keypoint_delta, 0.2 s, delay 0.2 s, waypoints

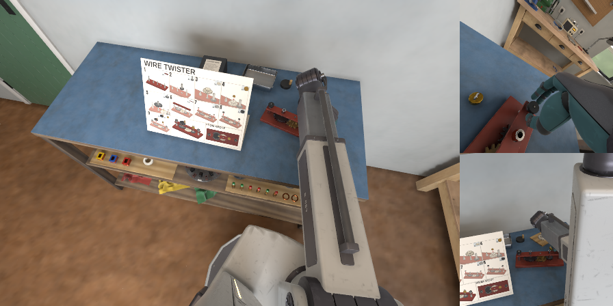R 369 742 511, -1 100 1, 90 1 -43, 30, tips 15 25 122, 23 70 123, 6 70 123, -9 31 78, -18 32 70. Base. Head 34 63. Camera 1663, 0 89 45, 100 0 0

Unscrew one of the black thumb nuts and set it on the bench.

R499501502521500507481499485t500504500i500494500m500495499r500500499l500500501 B500500500 E498499
